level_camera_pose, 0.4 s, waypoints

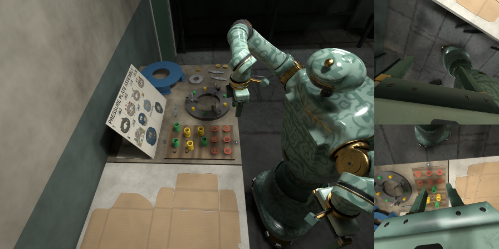R 140 648 631, 0 100 -1, 8 0 -100, 48. L 323 705 211, 0 100 0, -14 0 99, 110. Base. Camera 925, -6 75 66, 100 8 0
R535662408500600499508500400048 L581676303500600500486500599110 B500500500

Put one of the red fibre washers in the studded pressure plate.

R533693434500600500499500400048
